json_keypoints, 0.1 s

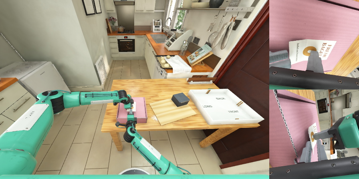R 566 30 110, 97 1 -26, 26 -1 97, 15. L 635 27 103, 31 -29 -91, 95 4 31, 0. Base. Head 0 42. Camera 138 1 749, 74 0 -67, 0 -100 0
{"right": {"points": [450.4, 28.3, 140.7, 561.8, 29.6, 92.7, 570.8, 29.4, 126.6]}, "left": {"points": [598.3, 61.5, 212.0, 644.6, 27.1, 106.3, 625.6, 26.2, 100.1]}, "base": [0.0, 0.0, 0.000], "head": [-0.001, 0.733]}

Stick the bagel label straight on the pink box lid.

{"right": {"points": [426.3, 18.4, 149.2, 536.5, 19.5, 96.9, 547.9, 19.4, 139.4]}, "left": {"points": [598.2, 60.9, 208.7, 643.8, 26.9, 102.6, 624.8, 26.0, 96.6]}}
